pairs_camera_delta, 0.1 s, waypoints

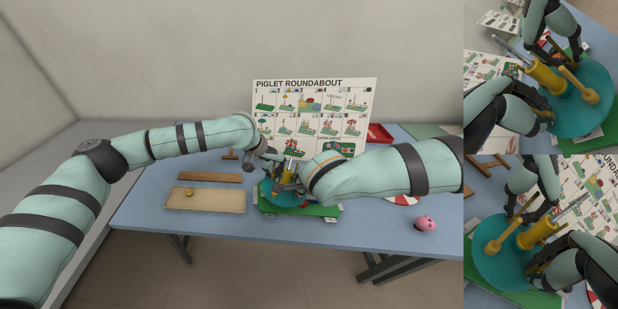R 184 104 454, 5 74 67, 30 -65 70, 7, tips 12 28 104, 21 46 106, 6 48 105. L 125 61 509, 7 74 67, -97 20 -12, 6, tips 13 -30 104, 21 -49 105, 4 -50 105. Base. Head 11 26. Camera 470, -5 -74 -67

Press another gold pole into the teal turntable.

R: position x=+0 y=+1 z=+1 rotation rx=-0.5 ry=+0.3 rz=-0.4 grip=-7 thumb thumb_x=+2 thumb_y=+17 thumb_z=-7 index index_x=-3 index_y=-10 index_z=-4 middle middle_x=-1 middle_y=-9 middle_z=-4 | L: position x=+0 y=+1 z=+1 rotation rx=+0.0 ry=+0.0 rz=+0.0 grip=-6 thumb thumb_x=+3 thumb_y=-22 thumb_z=-10 index index_x=-3 index_y=+11 index_z=-4 middle middle_x=+0 middle_y=+11 middle_z=-6 | base forward=-1 left=+1 turn_left=+0.0
